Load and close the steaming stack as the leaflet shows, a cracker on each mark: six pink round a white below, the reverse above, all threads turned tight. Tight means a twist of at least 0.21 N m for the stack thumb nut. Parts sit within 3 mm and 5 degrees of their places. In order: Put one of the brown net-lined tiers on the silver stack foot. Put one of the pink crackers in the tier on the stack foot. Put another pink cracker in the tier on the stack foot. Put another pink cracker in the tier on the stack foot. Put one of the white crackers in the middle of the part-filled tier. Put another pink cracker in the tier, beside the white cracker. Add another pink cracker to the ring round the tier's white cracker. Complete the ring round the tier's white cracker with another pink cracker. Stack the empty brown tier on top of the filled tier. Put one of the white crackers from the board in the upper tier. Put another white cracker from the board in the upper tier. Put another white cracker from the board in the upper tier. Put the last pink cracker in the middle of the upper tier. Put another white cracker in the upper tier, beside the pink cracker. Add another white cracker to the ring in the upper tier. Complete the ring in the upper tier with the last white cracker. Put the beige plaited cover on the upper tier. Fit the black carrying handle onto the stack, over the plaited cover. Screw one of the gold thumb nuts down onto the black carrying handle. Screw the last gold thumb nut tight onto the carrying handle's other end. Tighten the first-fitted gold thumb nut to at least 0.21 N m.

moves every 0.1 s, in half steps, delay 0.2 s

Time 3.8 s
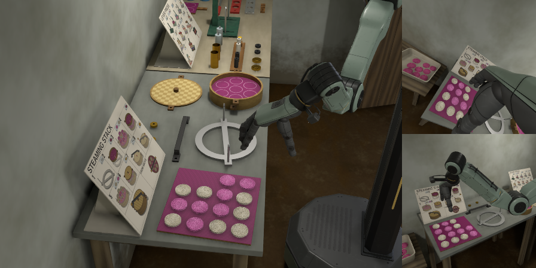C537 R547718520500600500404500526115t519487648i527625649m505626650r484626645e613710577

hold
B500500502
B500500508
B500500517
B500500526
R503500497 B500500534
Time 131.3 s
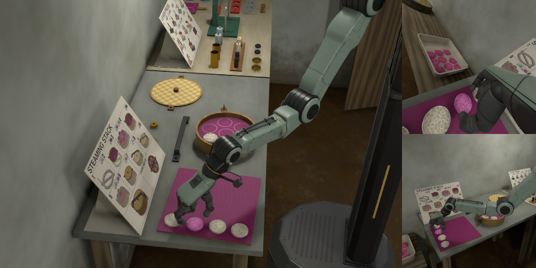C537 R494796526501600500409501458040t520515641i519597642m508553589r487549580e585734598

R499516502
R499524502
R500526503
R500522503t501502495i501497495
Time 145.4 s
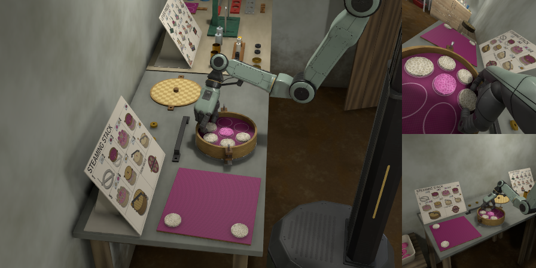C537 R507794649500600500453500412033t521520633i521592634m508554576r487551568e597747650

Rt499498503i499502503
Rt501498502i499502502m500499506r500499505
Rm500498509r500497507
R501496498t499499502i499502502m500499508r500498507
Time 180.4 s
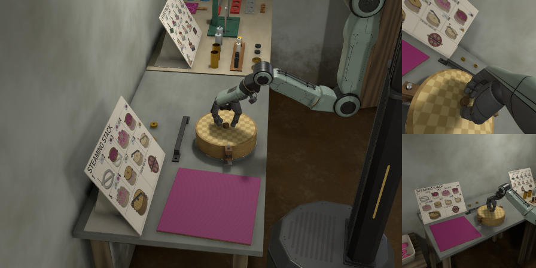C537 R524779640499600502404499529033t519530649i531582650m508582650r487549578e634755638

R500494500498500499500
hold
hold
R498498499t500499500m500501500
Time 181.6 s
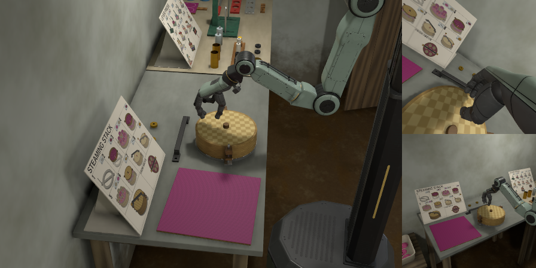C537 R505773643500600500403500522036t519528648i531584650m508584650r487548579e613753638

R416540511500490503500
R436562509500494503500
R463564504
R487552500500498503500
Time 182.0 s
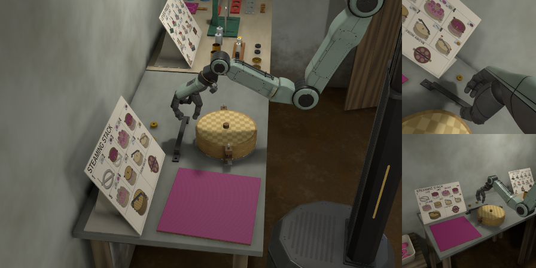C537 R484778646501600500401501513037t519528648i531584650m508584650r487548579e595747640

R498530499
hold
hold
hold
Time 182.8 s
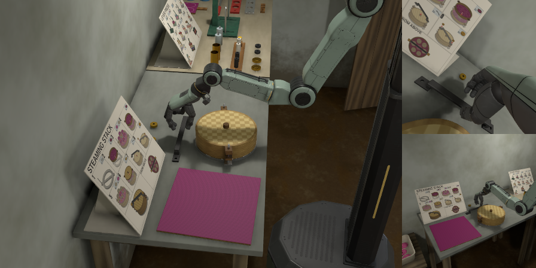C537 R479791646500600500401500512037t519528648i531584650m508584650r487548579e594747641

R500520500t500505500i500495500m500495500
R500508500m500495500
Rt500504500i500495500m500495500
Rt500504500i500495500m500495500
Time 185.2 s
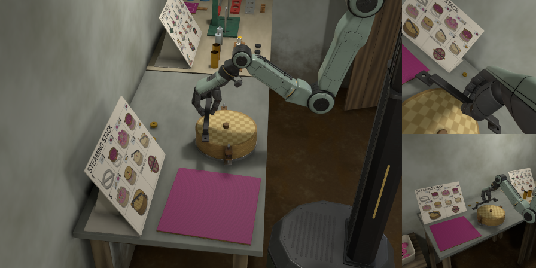C537 R508769642499600500400499503016t520537648i531572650m508572649r487550568e614753639

R539524496
R517522498
hold
hold
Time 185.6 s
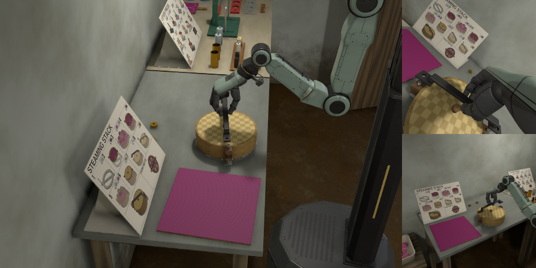C537 R523769640499600500400499497016t520537648i531572650m508572649r487552568e628754638

R500500500498500499500
hold
hold
R500508500502498501500
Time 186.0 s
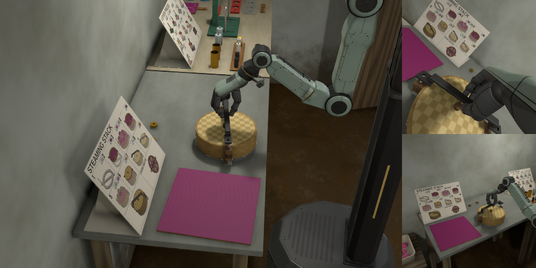C537 R523770640500600500400500497016t520537648i531572650m508572649r487552568e628754638

R500514500502496504500
R503514500500496503500
R503510500
R498510499500498500500
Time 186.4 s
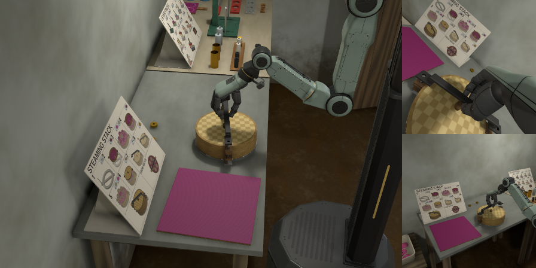C537 R523771640499600501400499496016t520537648i531572650m508572649r487552568e629755638

R496510499
R497506500500498500500
hold
R504500501499502502500
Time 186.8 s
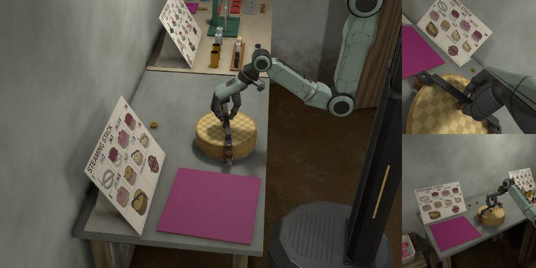C537 R523774640499600500400499494016t520537648i531572650m508572649r487552568e630755638

R507502501499506502500
R504502501500504500500
hold
R498504499500498500500
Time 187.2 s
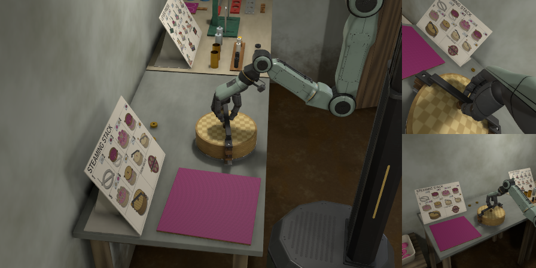C537 R524774640498600500400498496016t520537648i531572650m508572649r487552568e632755638

R497504500
R499502502498498499500
hold
hold
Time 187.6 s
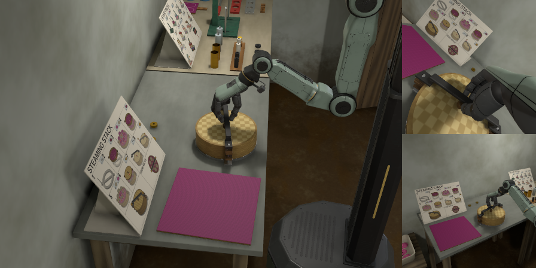C537 R523775640498600500400498495016t520537648i531572650m508572649r487552568e632755638

R497502500
R497504500
hold
R501502498
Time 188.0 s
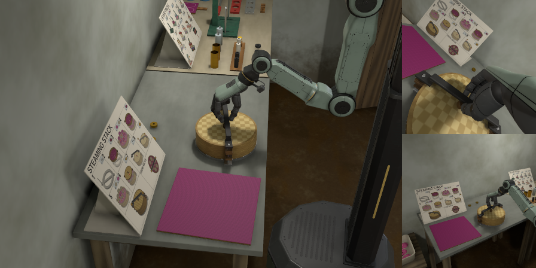C537 R523775640499600499400499494016t520537648i531572650m508572649r487552568e631755638

R504502498
R504502501
hold
R499500504
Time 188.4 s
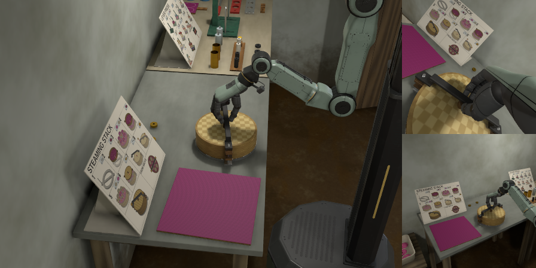C537 R523776640499600499400499494016t520537648i531572650m508572649r487552568e632755638

R499504502
R498506499
hold
hold
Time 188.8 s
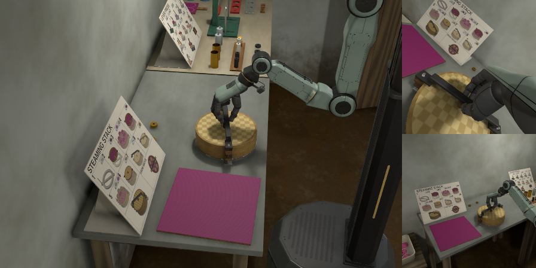C537 R523777640499600499400499494016t520537648i531572650m508572649r487552568e632755638

hold
R500504500
R498506499t500507499i500497499m500496499
Rt500502500i500499500m500499500
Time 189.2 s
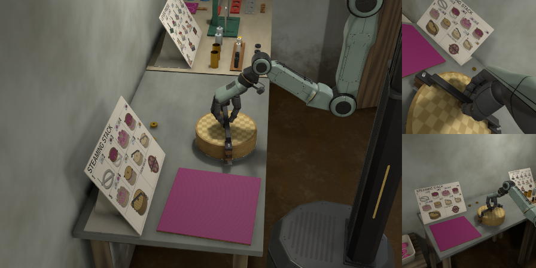C537 R523777640499600499400499494016t520537648i531572650m508572649r487552568e632755638

R501498498t500500499i500501500m500501500
Rt500500499
R500500500t500499500i500501500m500501500
Rt500499500i500501500m500501500
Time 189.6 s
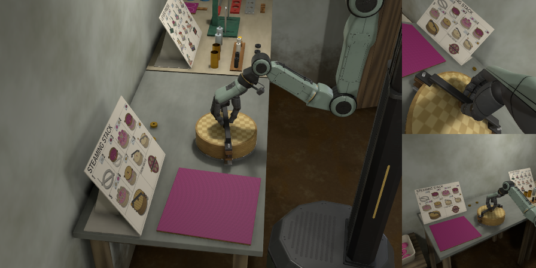C537 R523778640499600499400499495018t520536649i531573650m508572650r487552568e632755638

Rt500497500i500503500m500503500
Rt500494500i500508500m500508500r500498503
Rt500495500r500499506
Rt500498500r500499506
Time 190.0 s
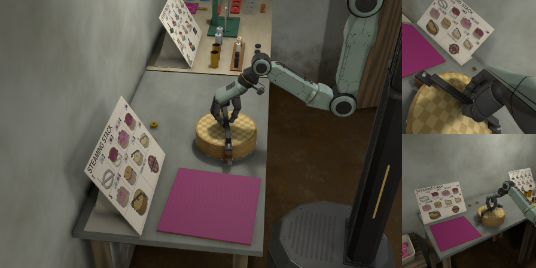C537 R523778640499600499400499494023t519533648i531576650m508575650r487552568e632755638

R500492500r500499506
R500480500r500498505
R500474500r500498505
R500476500501500498500
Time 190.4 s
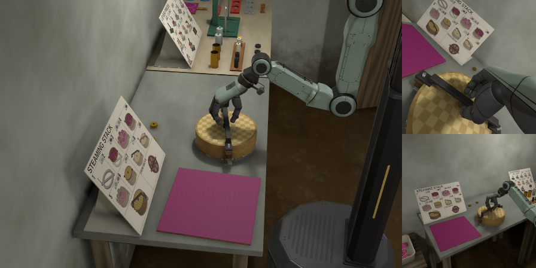C537 R523777640499600499400499494033t519530648i531582650m508581650r487550575e632755638

R500484500
hold
hold
hold
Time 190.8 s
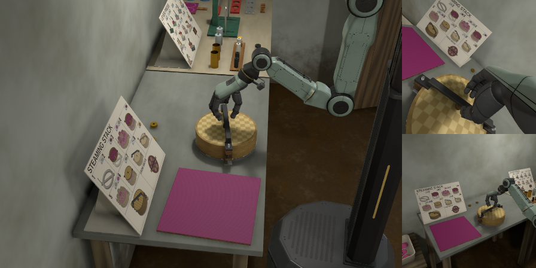C537 R523772640499600500400499495032t519530648i531582650m508581650r487548580e630755638

Rt500498501i500504501m500499499
Rt500487503i498516503m499486489
Rt500472502i494528502m498477470
Rt500465499i491534498m499474451
Rt501471496i492526495m499487457
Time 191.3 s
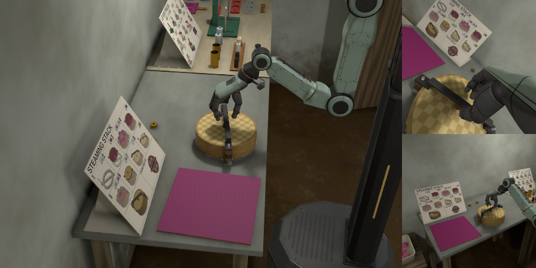C537 R523772640499600500400499494047t519516651i529599653m508566635r487548580e630755638

Rt500483497m501496478
Rt500493498i497505498m502498493
Rm501500495
Ri499495501
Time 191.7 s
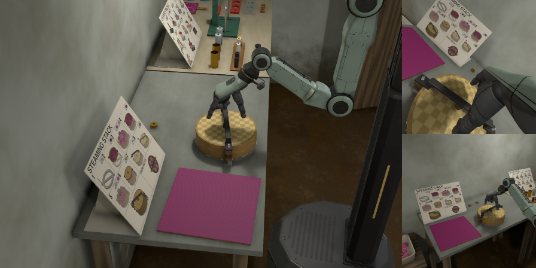C537 R523772640499600500400499495082t519487647i520625649m507552594r487548580e630755638

R490488502t500504501i500491501
R475474508t500507501i500489501
R449478518t500510501i500489500
R423492528t500510500i500490500
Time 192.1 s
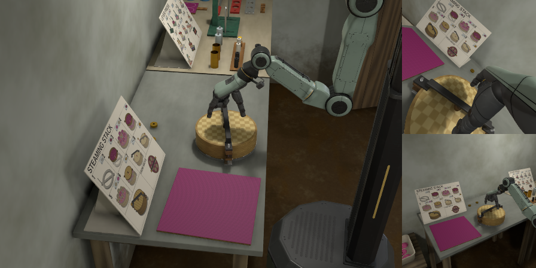C537 R522770641499600500400499494077t520489648i520617650m508552590r487548580e628754638

R408504533500498500500t500510500i500490500
R405508534t500510500i500490500
R405512534t500511500i500489500
R407518532t500511500i500489500
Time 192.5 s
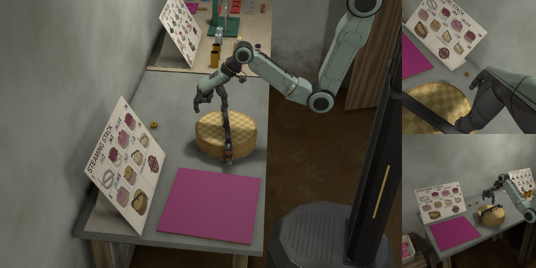C537 R502770648500600500400500493054t520504649i520602650m508552590r487548580e608751642

R409524532t500511500i500489500
R409528532502498501500t500511500i500496500
R409534532t500505500
R412538532t500509499i501489499m500500498r500500499
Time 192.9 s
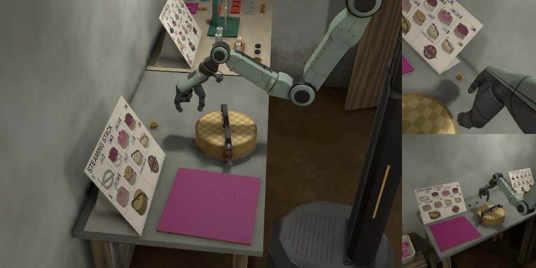C537 R485774654501600500400501493036t520516649i520590650m508552590r487548580e595747645

R418540528t500499500i500499500m500501500r499500500
R424540526t500502500i499500500m500500501r500500501
R431540524t500503500i499498500m500500501r500500501
R441536522t501516497i502484497m500500497r500501497
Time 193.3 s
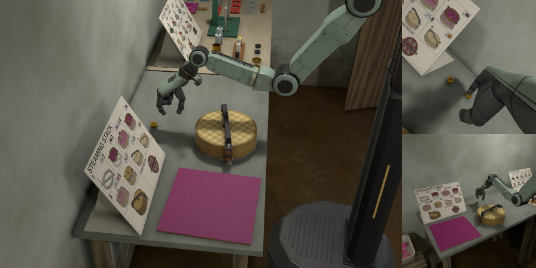C537 R466782661501600500400501492028t520522648i520586650m508553589r486548579e580739649

R446534518500498503500t500501500i500501500m500499500r500500499
R453534516m500500501r500500501
R464534512
R478528508r500500501
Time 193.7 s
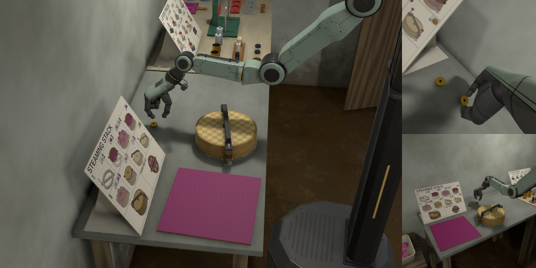C537 R453790665501600500400501491019t520529648i521581649m508552589r486548578e567729653

R492514504
hold
hold
hold
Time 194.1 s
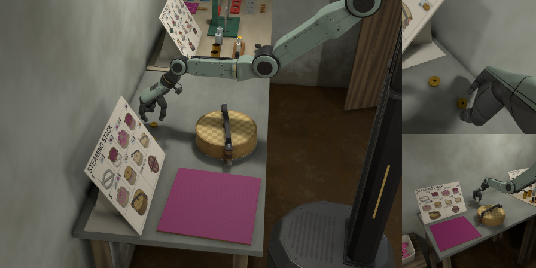C537 R449795667501600500400501491027t519524648i520587650m508552590r486548580e561723655

R498514499
R498526499
R500528500
R500524500t500502500
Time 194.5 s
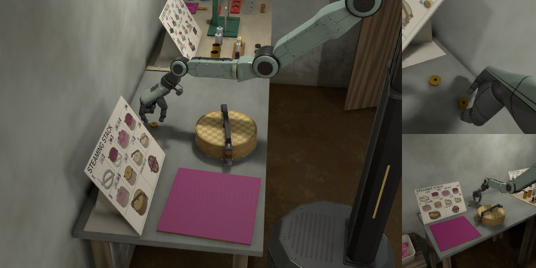C537 R449798667500600500400500491027t520524648i520587650m508552590r486548580e560722655

R500516500t500505500i500496500
R500508500
Rt500504500
Rt500503500i500496500
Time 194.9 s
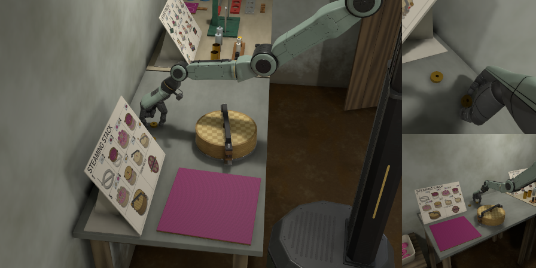C537 R449801667500600500400500491022t520528648i520586650m508552589r486548580e559721655

Rt500503500
Rt500503500i501496500
Rt500503500i501495500
Rt500504500
Ri500495500
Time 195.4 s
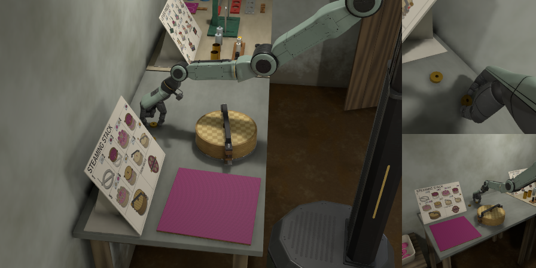C537 R449801667500600500400500491016t520532649i520583650m508552589r486548580e559721655

Rt499504500i500495500
R504502501t500499500i500497500
R514486501t500504499i500495499m500500499r500500499
R529470503500496500500t501509498i501490497m500500496r500500496
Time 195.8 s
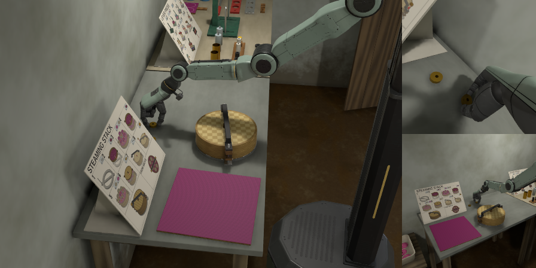C537 R449801667500600500400500491013t519534649i520580651m508552589r486548580e559721655

R543464504500494500500t501513496i502488496
R557470506500492500500m500500496r500500496
R563474508500490500500t501513496i502488497m500500496r500500497
R572472510500490497500t501513497m500500496r500500497
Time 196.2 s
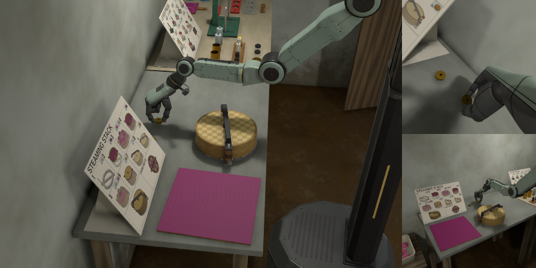C537 R458795668499600500401499487011t520535648i521578650m508552585r486548576e571732654

R583468509500488497500m500500496r500501497
R592464511498486499500
R599462511498486499500m500500496r500501497
R602460514500486497500
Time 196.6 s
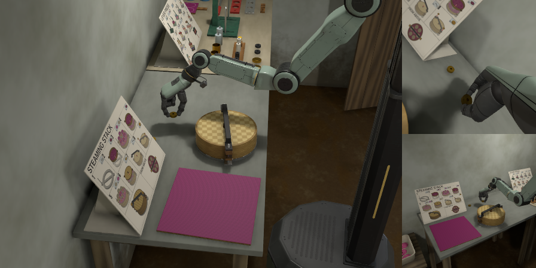C537 R475788670499600500402499479011t519536648i521579650m508553580r486549572e586742653

R602460511498484496500t502512497m500501497r500501497
R602460511498484496500
R604462512500484497500
R604462512500484497500m500501499r500501499
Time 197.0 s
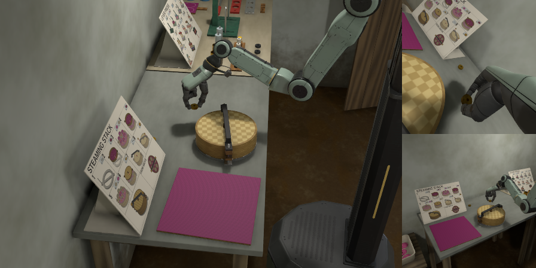C537 R495780672499600500405499469012t520536648i521579650m508553577r486550569e597747653

R602464511498486496500
R588480510498488496500
R557510506500490497500
R529526503
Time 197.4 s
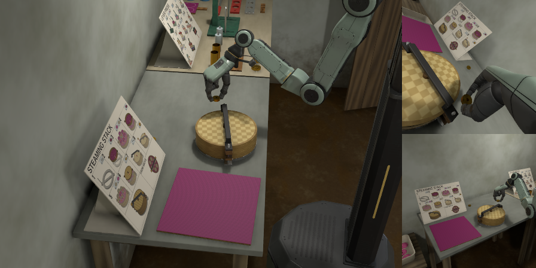C537 R517772674499600500409499460012t520535648i521579650m508554576r486551568e609751651

R509518502
R502504501500500497500
hold
hold
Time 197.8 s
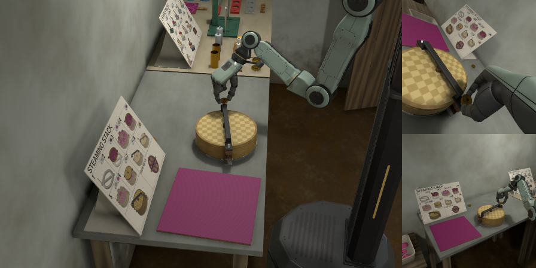C537 R523776675500600500410500457012t520535648i521579650m508554576r486551568e615752649

R500504500
R502508501
R502508501
R500506500
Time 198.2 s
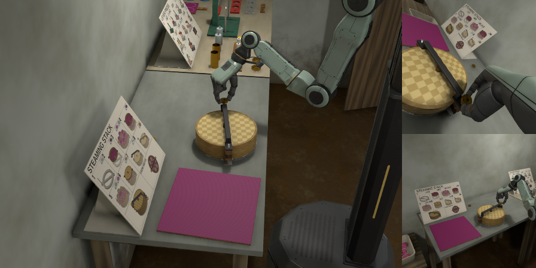C537 R523776675500600500410500457012t520535648i521579650m508554576r486551568e614752649

R500504500
R500502500
R500502500
R501502498
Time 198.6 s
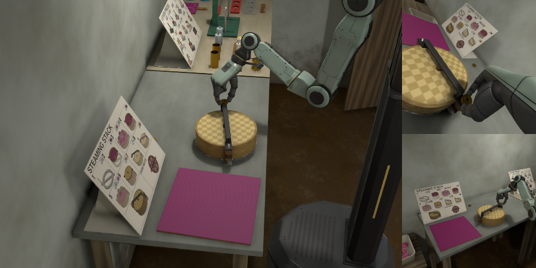C537 R523778675500600500410500457012t520535648i521579650m508554576r486551568e615752649

R502502501
hold
R499502502
R500504500500502500500
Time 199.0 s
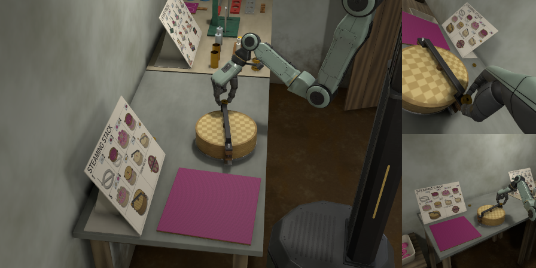C537 R523778675500600500410500457012t520536648i521579650m508554576r486551568e615752649

R500504500500512500500
R500504500500522500500
R500502500500532500500
R502502501500540500500
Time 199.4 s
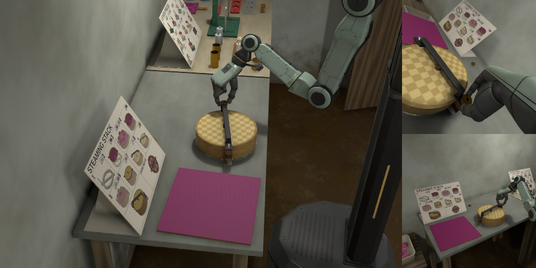C537 R523779675500600500407500462012t520535648i521579650m508554576r486551568e616753648

R500502500502542501500
R500502500502538501500
R500502500500522500500
R500502500500508500500
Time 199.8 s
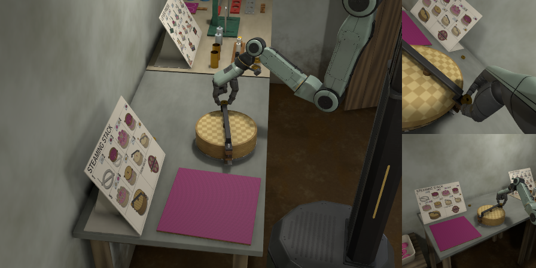C537 R523779675500600500400500491012t520535648i521578650m508554576r486551568e622754644

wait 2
R500500500t501509498i501491498
Rt500503499i500497499
R500500500t500499500i500501500
R500500497
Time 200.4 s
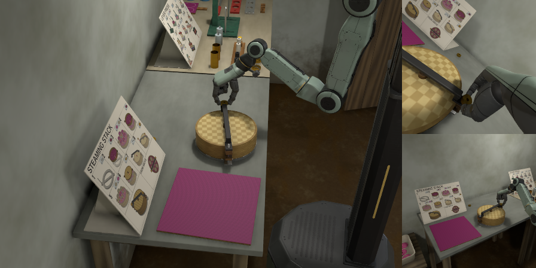C537 R523779675500600500400500497013t520534648i521579650m508554576r486551568e623754643

R500502487t500499500
R501504477i500501500
R511502483t501498500i500502500
R520500498
R510498516t500497500m500499505r500498504
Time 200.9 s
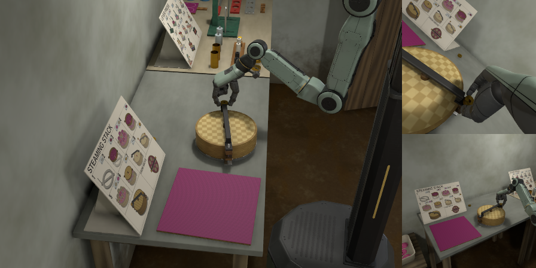C537 R523779672500600500400500497015t519533648i521580650m508554576r486551568e624754642

R500500531
R504502537i499496499m500499504
R509500536i499494499r500500501
R481500520i500493499
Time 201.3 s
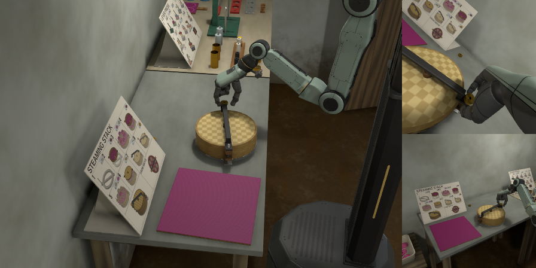C537 R525779675500600500400500497021t520530648i521587651m508553580r486550571e625754642

R449500502i501493499
R463500485i500498500m500500502r500500502
R497500475i500501500m500499504r500499505
R508500465t502504500r500499504
